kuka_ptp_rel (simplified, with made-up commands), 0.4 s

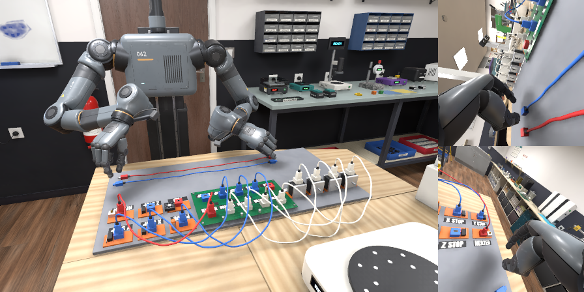R joints 28 37 -51 121 -1 -110 93, 522 -146 93, 13 -7 -99, 79 -60 15, 10, tips 16 28 124, 25 65 125, 6 44 75, -13 40 66. L joints -10 38 -31 121 -41 -95 47, 424 368 49, -4 71 -71, -90 -34 -28, 11, tips 17 -27 124, 25 -65 125, 6 -44 75, -13 -40 66. Torso joints 689. Base. Camera 1190 35 444, -90 17 -41, 19 98 -1

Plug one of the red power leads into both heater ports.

R: PTP_REL {A1 3.81, A2 1.38, A3 -7.83, A4 -0.09, A5 -2.49, A6 -3.93, A7 -8.62}
R: GRIP(10.7)
L: PTP_REL {A1 -0.11, A2 0.03, A3 -0.01, A4 -0.01, A5 -0.05, A6 0.06, A7 0.09}
L: GRIP(10.9)
